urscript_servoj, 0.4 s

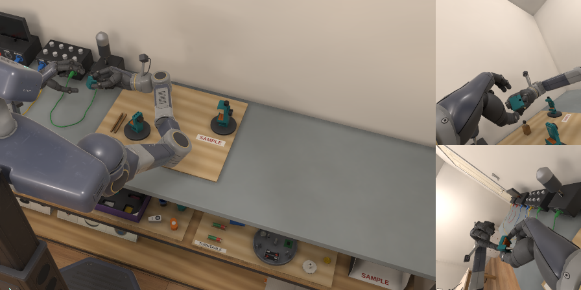R joints 15 60 -65 45 137 -74 3, 519 76 1055, -72 69 -1, 68 71 -16, 18, tips 15 24 124, 15 68 125, 7 45 63, -10 42 56, -22 42 51. L joints -33 21 65 100 80 -88 -55, 493 116 1075, 39 -82 -43, -46 23 -86, 58, tips 15 -10 124, 23 -83 125, 6 -84 125, -10 -40 66, -21 -40 59. Torso joints 616. Base. Camera -529 -680 2255, 60 17 -78, 31 -95 3
servoj([0.2600, 1.0448, -1.1351, 0.7919, 2.3955, -1.2856, 0.0548]) # right
rq_move(207) # right
set_thumb([0.015, 0.024, 0.124]) # right
set_index([0.015, 0.068, 0.125]) # right
set_middle([0.007, 0.045, 0.063]) # right
set_ring([-0.010, 0.042, 0.056]) # right
set_little([-0.022, 0.042, 0.051]) # right
servoj([-0.5680, 0.3614, 1.1429, 1.7492, 1.3987, -1.5377, -0.9636]) # left
rq_move(100) # left
set_thumb([0.015, -0.010, 0.124]) # left
set_index([0.023, -0.083, 0.125]) # left
set_middle([0.006, -0.084, 0.125]) # left
set_ring([-0.010, -0.040, 0.066]) # left
set_little([-0.021, -0.040, 0.059]) # left
set_torso([0.616])
set_base([0.000, 0.000, 0.0000])

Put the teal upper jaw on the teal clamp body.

servoj([0.2595, 1.0442, -1.1353, 0.7913, 2.3953, -1.2857, 0.0540]) # right
rq_move(248) # right
set_thumb([0.015, 0.041, 0.120]) # right
set_index([0.017, 0.051, 0.120]) # right
set_ring([-0.010, 0.043, 0.056]) # right
set_little([-0.022, 0.042, 0.050]) # right
servoj([-0.6678, 0.3623, 1.1608, 1.6929, 1.3871, -1.4581, -1.0326]) # left
rq_move(143) # left
set_thumb([0.015, -0.019, 0.124]) # left
set_index([0.023, -0.075, 0.125]) # left
set_middle([0.006, -0.075, 0.125]) # left
set_ring([-0.010, -0.040, 0.065]) # left
set_base([0.000, 0.000, -0.0003])
